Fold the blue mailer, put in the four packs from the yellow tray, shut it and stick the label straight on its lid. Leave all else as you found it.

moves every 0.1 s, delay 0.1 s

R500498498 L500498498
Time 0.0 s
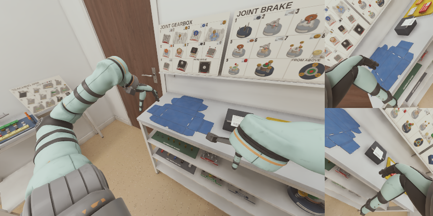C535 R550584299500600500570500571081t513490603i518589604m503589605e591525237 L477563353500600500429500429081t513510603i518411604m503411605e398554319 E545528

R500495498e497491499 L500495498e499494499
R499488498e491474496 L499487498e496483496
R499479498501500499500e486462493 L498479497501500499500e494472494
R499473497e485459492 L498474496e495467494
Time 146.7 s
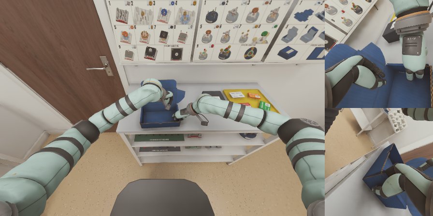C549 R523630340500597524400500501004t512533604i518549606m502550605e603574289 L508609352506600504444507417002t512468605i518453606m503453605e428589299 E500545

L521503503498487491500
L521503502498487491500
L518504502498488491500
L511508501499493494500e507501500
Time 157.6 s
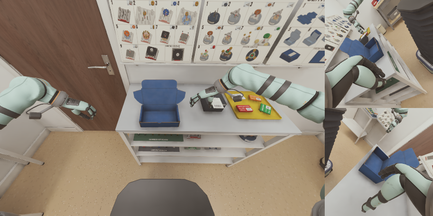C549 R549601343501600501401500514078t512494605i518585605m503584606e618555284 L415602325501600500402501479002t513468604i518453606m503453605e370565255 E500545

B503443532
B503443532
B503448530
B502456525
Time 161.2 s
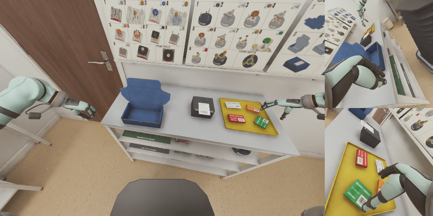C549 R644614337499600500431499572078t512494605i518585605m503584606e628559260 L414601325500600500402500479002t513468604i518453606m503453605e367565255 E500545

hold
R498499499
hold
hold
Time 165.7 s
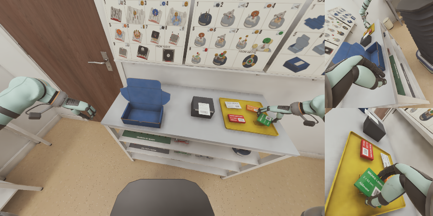C549 R644622339500600500431500573054t513506605i518572605m504572605e625566263 L414601325500600500402500479002t513468604i518453606m503453605e367565255 E500545

R488453498500499501500
R473464498500497501500e507476486
R459477497500495500500
R451488497500494500500
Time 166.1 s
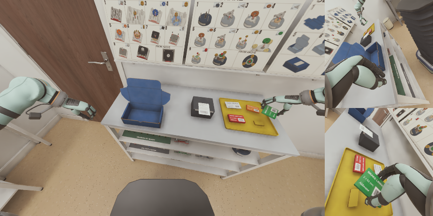C549 R636606338501600500429500571054t513506605i518571605m504572605e630555257 L414601325500600500402500479002t513468604i518453606m503453605e367565255 E500545

R449495497500494501500
R448498497500494502500
R448499497500494501500
R449499497500494501500
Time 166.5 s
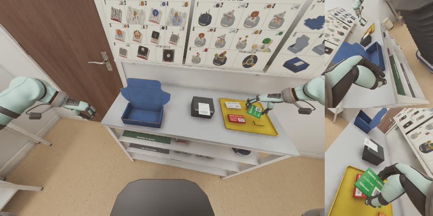C549 R613604338501600500423501564054t513506605i518571605m504572605e631551253 L414602325500600500402500479002t513468604i518453606m503453605e367565255 E500545

R448499498500494501500
R448499497500494501500
R449498497500494501500
R449499497500494501500e494506517
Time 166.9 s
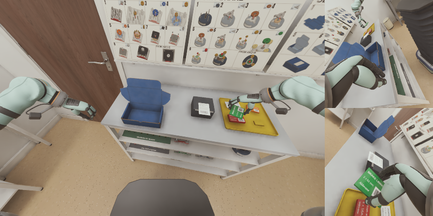C549 R591604337501600500418501557054t513506605i518571605m504572605e630552255 L414602325500600500402500479002t513468604i518453606m503453605e367565255 E500545

R449498498500494501500
R449498497500494501500
R449498497501494501500
R449498497501494501500
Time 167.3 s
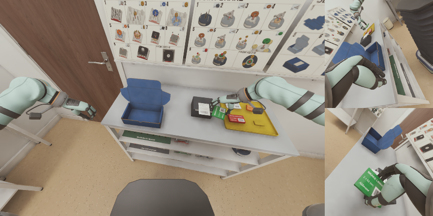C549 R568604336500600500413500549054t513506605i518571605m504572605e627556264 L414602325500600500402500479002t513468604i518453606m503453605e367565255 E500545

R450499497500494500500
R450499497500494500500
R449498497500494501500
R450498498500495501500
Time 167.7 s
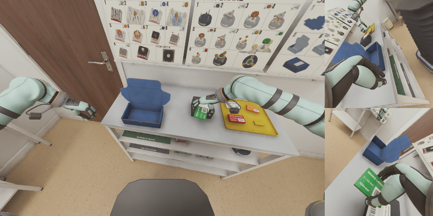C549 R545604336501600500409501541054t513506605i518571605m504572605e620561276 L414602325500600500402500479002t513468604i518453606m503453605e367565255 E500545

R450498498501495500500
R450499500501495500500
R450499503500496501500
R451499506500497501500
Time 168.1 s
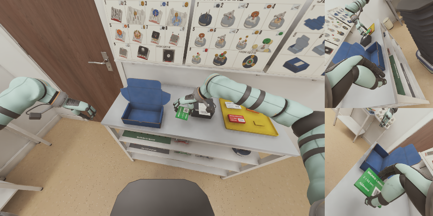C549 R522604336501600500406501534054t513506605i518571605m504572605e608565289 L414602325500600500402500479002t513468604i518453606m503453605e367565255 E500545

R451500508501497501500
R451500509501498501500
R452500511501499501500
R453500512501498501500
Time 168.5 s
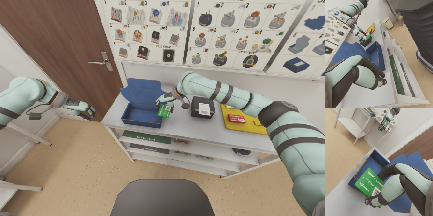C549 R500605340500600499405500530053t513506605i518571605m504572605e589567301 L414602325500600500402500479002t513468604i518453606m503453605e367565255 E500545

R452500512
R452501511501499500500
R453501512501499500500
R456505512501499501500
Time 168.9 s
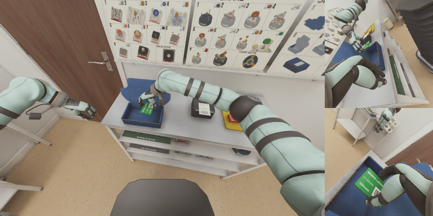C549 R478606346501600499404501527053t513506605i518571605m504572605e568567308 L414602325500600500402500479002t513468604i518453606m503453605e368565255 E500545

R461512510501499501500
R476523507t502513499i499492500m500496500
R490532504501500501500
R499536502
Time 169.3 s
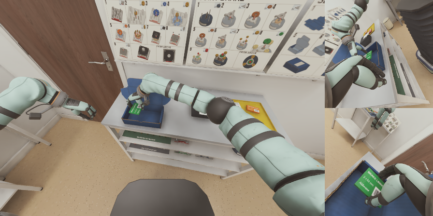C549 R463614350501600499403501526054t513506605i517572605m503572605e549569307 L414602325500600500402500479002t513468604i518453606m503453605e368565255 E500545

R503535501
R503528501
R501520500
R501513499
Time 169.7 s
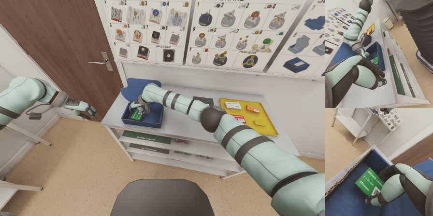C549 R463629351500600500403500526053t514506605i517572605m503572605e544576304 L414602325500600500402500479002t513468604i518453606m503453605e368565255 E500545

R502508499
Rt499512500i500491500
hold
hold
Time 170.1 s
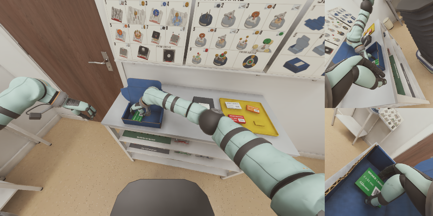C549 R463632351500600500403500526054t514506605i517572605m503572605e543578303 L414602325500600500402500479002t513468604i518453606m503453605e368565255 E500545

hold
hold
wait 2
R502499498
hold
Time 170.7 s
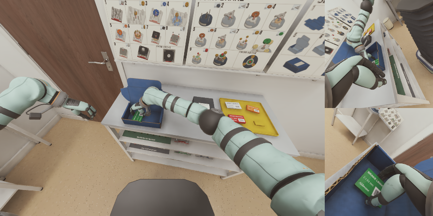C549 R463632351500600500403500526054t513506605i517572605m503572605e543578303 L414602325500600500402500479002t513468604i518453606m503453605e368565255 E500545

R502499499
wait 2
Rt500507500i500496500m500498500
Rt501500500i500499500m500499500
Rt500499500i500501500m500501500
Rt500499500i500502500m500502500
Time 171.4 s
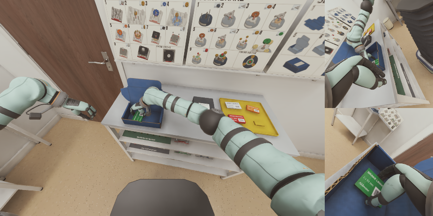C549 R463632351500600500403500526055t513505605i517572605m504573605e543578303 L414602325500600500402500479002t513468604i518453606m503453605e368565255 E500545

Rt500498500i500503500m500503500
Rt500498500i500503500m500504500
Rt500494500i500506500m500509500
Rt500496500m500510500
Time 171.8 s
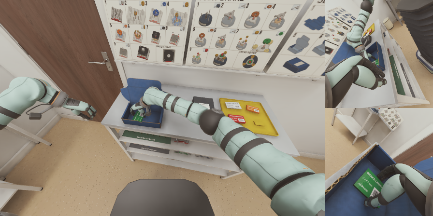C549 R463632351500600500403500526059t513503605i517575605m504574605e543578303 L414602325500600500402500479002t513468604i518453606m503453605e368565255 E500545

Rt500497500i500504500m500509500
Rm500506500
hold
Rm500501500
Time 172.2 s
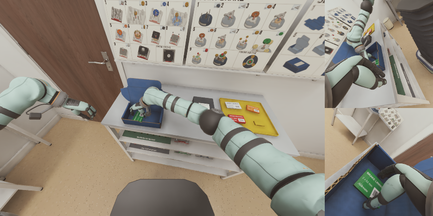C549 R463632351500600500403500526071t513498605i518580606m504584605e543578303 L414602325500600500402500479002t513468604i518453606m503453605e368565255 E500545

R501494498
R501488498m500499501
R501476499m500497501
R501463498m500497500
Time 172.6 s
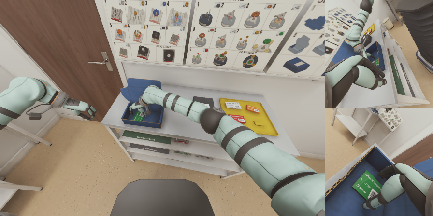C549 R463629351500600500403500526072t513498605i518580606m504584605e544578303 L414602325500600500402500479002t513468604i518453606m503453605e368565255 E500545

R504454496
R510452495
R522461493
R537477489500501500500e542491505
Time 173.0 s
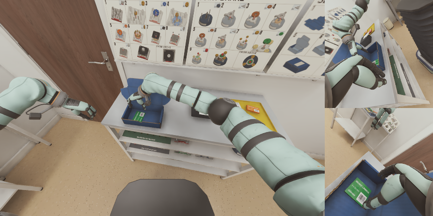C549 R466610350500600501403500526070t513498605i518580606m504581605e550570307 L414602325500600500402500479002t513468604i518453606m503453605e368565255 E500545

R547489487499502500500
R550494487
R550496487499501500500
R550498486499502500500
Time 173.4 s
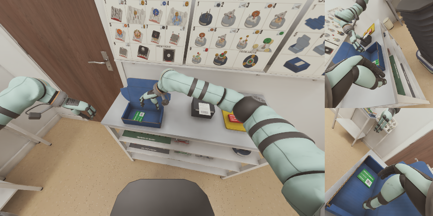C549 R486605344500600501404500528070t513498605i517580606m504581605e571567307 L414601325500600500402500479002t513468604i518453606m503453605e367565254 E500545

R550498486499502500500
R550497487
R551497489499502500500
R551498492499505500500
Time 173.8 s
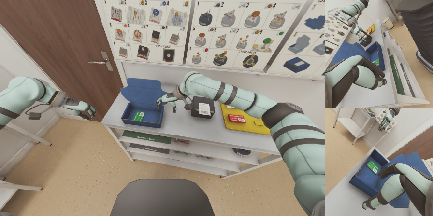C549 R507604339499600501405499531070t513498605i517580606m504581605e592567300 L414601325500600500402500479002t513468604i518453606m503453605e367565255 E500545

R551498497499508499500
R551498503499511499500
R550499508499514500500
R547500512499516500500
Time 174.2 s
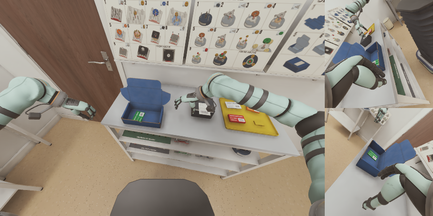C549 R530604339500600500410500544070t513498605i517580606m504581605e609564288 L414601325500600500402500479002t513468604i518453606m503453605e367565255 E500545

R545500515500517500500
R544499516500518499500
R544499515500518499500
R543499515500517500500
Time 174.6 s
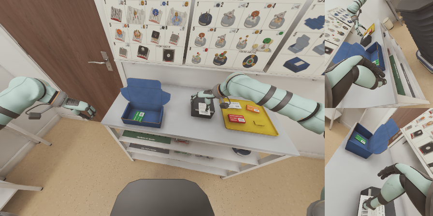C549 R550604345500600500425500567070t513498605i517580606m504581605e618560279 L414601325500600500402500479002t513468604i518453606m503453605e367565255 E500545

R543499516500517500500
R543499515500518499500
R543499515501518499500
R543499516501517500500
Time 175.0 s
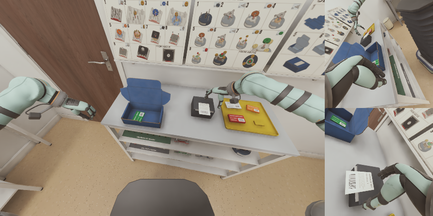C549 R569604353500600500446500584070t513498605i517580606m504581605e622557273 L414601325500600500402500479002t513468604i518453606m503453605e367565255 E500545

R543499516500517500500
R543499515500518499500
R543499515500518499500
R543499515501517499500
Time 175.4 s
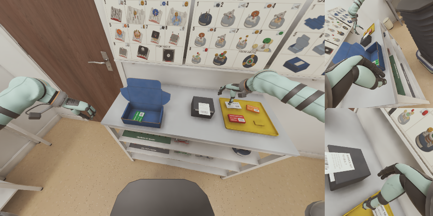C549 R588604360499600499471500596070t513498605i517580606m504581605e624555270 L414601325500600500402500479002t513468604i518453606m503453605e367565255 E500545

R542499515501517499500
R542499516500518499500
R540506515500517499500
R535519513501514500500
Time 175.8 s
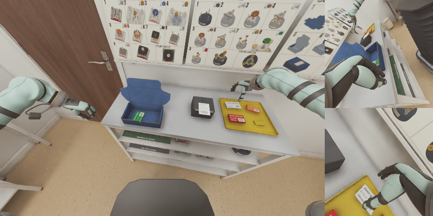C549 R608605367500600499497501600070t513498605i517580606m504581605e623555272 L414601325500600500402500479002t513468604i518453606m503453605e367565255 E500545

R525527509501510499500
R511529503501505499500
R502522500
R499509499
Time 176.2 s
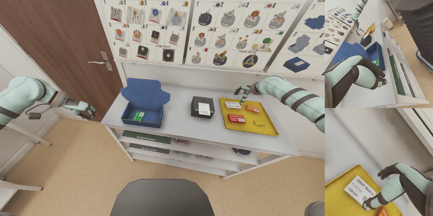C549 R617617370499600500510500600070t513498605i517580606m504581605e621561274 L414601325500600500402500479002t513468604i518453606m503453605e367565255 E500545

hold
hold
hold
R500499499
R500500499t500497500i500503500m500502500
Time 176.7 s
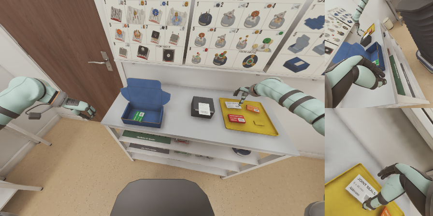C549 R616618370500600500510500600070t513498605i517580606m504581605e621563274 L414601325500600500402500479002t513468604i518453606m503453605e367565255 E500545

R500506499
R500512500
R500516500
R499517500500499500500
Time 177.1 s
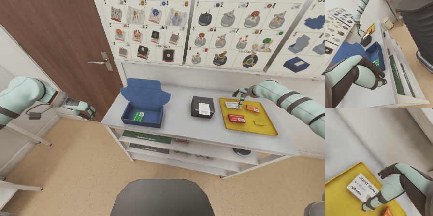C549 R617622371500600500509500600075t513495605i518584605m504583605e620564275 L414601325500600500402500479002t513468604i518453606m503453605e367565255 E500545

R499515500
R500512499
R500509498
R500506499
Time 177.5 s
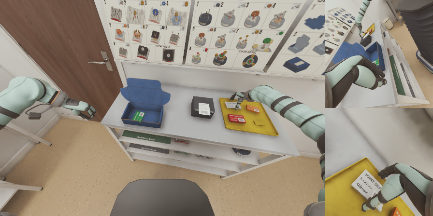C549 R616629371500600500509500600076t513495605i518584605m504583605e618568276 L414601325500600500402500479002t513468604i518453606m503453605e367565255 E500545

R500502499
hold
hold
hold
hold
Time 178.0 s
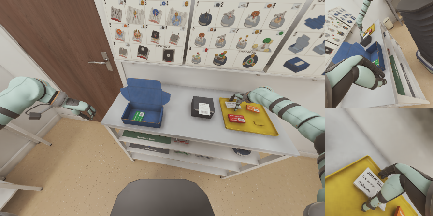C549 R616631371500600500509500600076t513495605i518584605m504583605e617569276 L414601325500600500402500479002t513468604i518453606m503453605e367565255 E500545

R499498499
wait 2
Rt500502500i500498500m500497500
Rt500507500i500492500m500491500
Rt500511500i500489500m500488500
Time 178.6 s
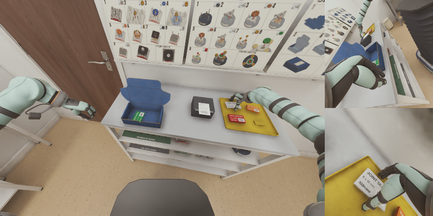C549 R616631371500600500509500600073t513496605i518582606m504581605e617569276 L414601325500600500402500479002t513468604i518453606m503453605e367565255 E500545

Rt500510500i500490500m500488500
Rt500509500i500491500m500495500
Rt500502500i500496500m500496500
Rt500498500i500501500m500499500
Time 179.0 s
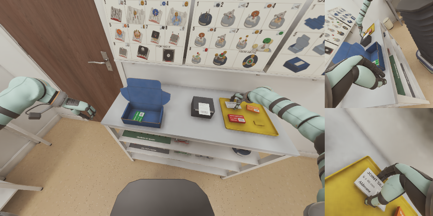C549 R616631371500600500509500600052t513506605i518571606m504571605e617569276 L414601325500600500402500479002t513468604i518453606m503453605e367565255 E500545

Rt500504500i500498500m500498500
Rt500510500i500495500m500497500
Rt500514499i500492499m500496499
hold
R500498499t500513499i500491499m500494499
R499493499t501513499
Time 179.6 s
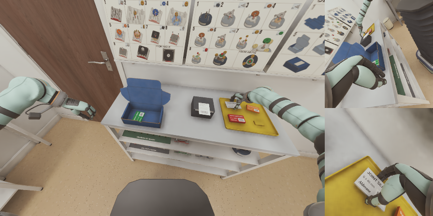C549 R616631371500600500509500600051t513507605i518570605m504570605e617569276 L414601325500600500402500479002t513468604i518453606m503453605e367565255 E500545

R499485499
R500473499
R500461498
R495455497499498500500
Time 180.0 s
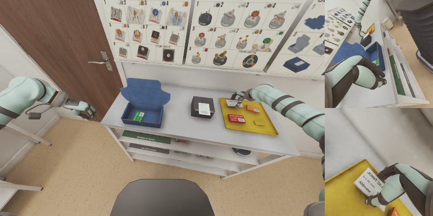C549 R616625371500600500509500600050t513506605i518569605m504570605e619566275 L414601325500600500402500479002t513468604i518453606m503453605e367565255 E500545

R489454495499496500500
R476464490500491500500
R463476485500485501500
R458488482499482501500
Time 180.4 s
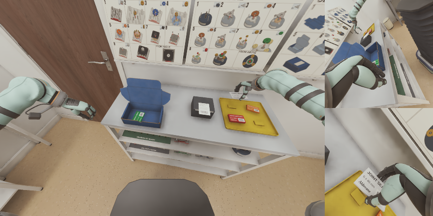C549 R610607369501600500501500600050t513506605i518569605m504569605e622557273 L414601325500600500402500479002t513468604i518453606m503453605e367565255 E500545

R457496482499482500500
R456499482500482501500
R455499482500482501500
R455499482499482501500
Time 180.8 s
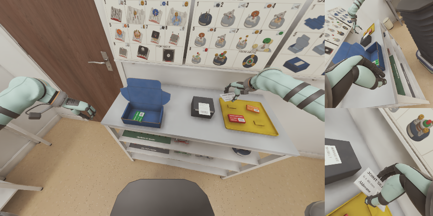C549 R591604362501600500474500597050t513506605i518569605m504569605e624556270 L414601325500600500402500479002t513468604i518453606m503453605e367565255 E500545

R456499482499482501500
R456499482500482501500e495503508
R455499481500482501500e494503509
R455499481500481501500
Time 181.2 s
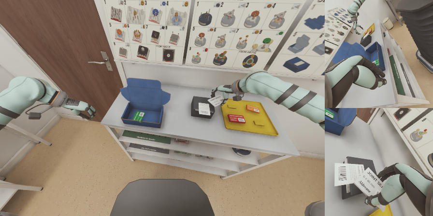C549 R572604354501600500449500586050t513506605i518569605m504569605e623557272 L414601325500600500402500479002t513468604i518453606m503453605e367565255 E500545

R456500482499482501500
R456499482499482500500
R456498482500482500500
R457499482500482501500
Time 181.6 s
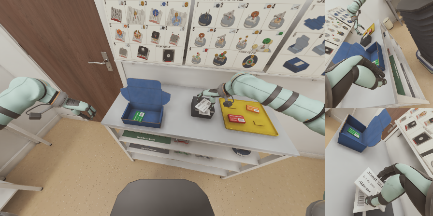C549 R552604347500600500427501569050t513506605i518569605m504569605e619560278 L414602325500600500402500479002t513468604i518453606m503453605e367565255 E500545

R456499482500482501500
R455499484500483500500
R453499487500484500500
R451499493500487501500
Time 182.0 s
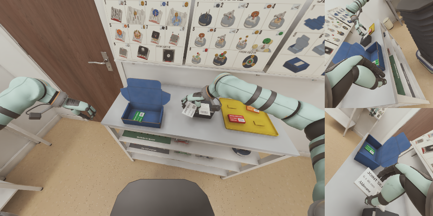C549 R532604339501600500411501546050t513506605i518569605m504569605e611564286 L414602325500600500402500479002t513468604i518453606m503453605e367565255 E500545

R450500498500489501500
R451500504500492501500
R452501510500496501500
R452502512500498500500
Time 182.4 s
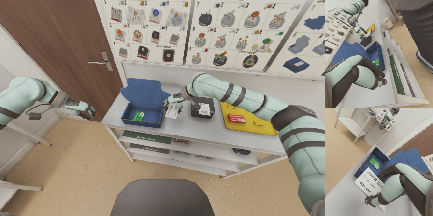C549 R509605339500600500405500530050t513506605i518569605m504569605e595567298 L414602325500600500402500479002t513468604i518453606m503453605e367565255 E500545

R453502513501498500500
R456506513501498501500
R462513512501499501500
R476523508
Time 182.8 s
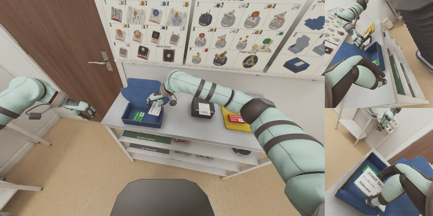C549 R488607345501600499403501526050t513506605i518569605m504569605e575568306 L414602325500600500402500479002t513468604i518453606m503453605e368565255 E500545

R490532505501500501500
R498536503
R502535501
R503528500
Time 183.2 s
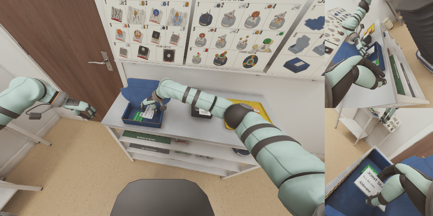C549 R481621348500600499403500525050t513506605i518569605m504569605e565576305 L414602325500600500402500479002t513468604i518453606m503453605e368565255 E500545

R502520499
R501513499
R501508499
R501503499
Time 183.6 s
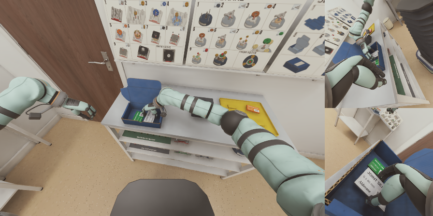C549 R481631348500600499403500526050t513506605i518569605m504569605e564581303 L414602325500600500402500479002t513468604i518453606m503453605e368565255 E500545

hold
hold
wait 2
R502499499
hold
